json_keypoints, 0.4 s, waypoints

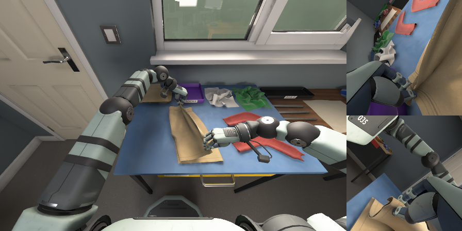R 329 -129 921, -1 49 -87, -1 87 49, 0, tips 11 28 105, 18 40 105, 3 41 107, -11 40 103. L 611 -43 885, 0 1 -100, -14 99 1, 0, tips 13 -30 105, 18 -43 106, 3 -41 106, -10 -38 102. Base. Head 0 49. Camera 133 -2 1329, 66 0 -75, 0 -100 0
{"right": {"points": [330.9, -187.2, 1026.0, 329.6, -137.5, 916.3, 329.4, -120.0, 926.1], "thumb": [11.1, 28.0, 104.9], "index": [18.1, 39.8, 104.7], "middle": [2.7, 40.8, 106.9], "ring": [-11.0, 39.9, 102.6]}, "left": {"points": [610.9, -43.7, 1005.4, 609.9, -33.1, 885.5, 612.7, -52.9, 885.4], "thumb": [13.4, -29.7, 105.0], "index": [18.1, -42.9, 105.7], "middle": [2.9, -40.5, 106.0], "ring": [-10.4, -38.4, 102.5]}, "base": [0.0, 0.0, 0.000], "head": [0.001, 0.849]}

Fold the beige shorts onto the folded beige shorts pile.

{"right": {"points": [330.9, -219.3, 969.1, 328.6, -162.8, 862.8, 328.3, -145.6, 873.9], "thumb": [16.2, 61.8, 88.6], "index": [14.8, 21.6, 94.7], "middle": [4.1, 29.3, 99.8], "ring": [-10.5, 38.4, 102.2]}, "left": {"points": [611.8, -56.2, 978.7, 612.1, -45.4, 858.8, 614.7, -65.3, 858.7], "thumb": [16.4, -62.4, 88.8], "index": [15.4, -22.5, 95.7], "middle": [4.4, -29.8, 100.0], "ring": [-10.4, -39.1, 102.5]}, "base": [0.0, -0.1, 0.000]}
